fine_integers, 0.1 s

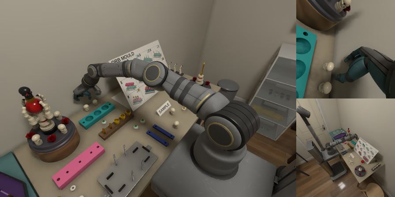R 721 86 883, 25 -18 -95, 59 80 0, 28, tips 13 11 105, 13 68 105, 5 37 62. Base. Camera 60 336 1400, 50 -59 -64, -76 -65 0
72094,8568,88295,8898,27002,-1380,2833,1253,1120,10475,1275,6760,10491,542,3666,6231,0,0,0

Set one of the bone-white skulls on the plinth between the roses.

72484,8355,87979,8752,26995,-1395,2799,1259,1121,10480,1277,6778,10492,543,3675,6231,-8,-17,-1
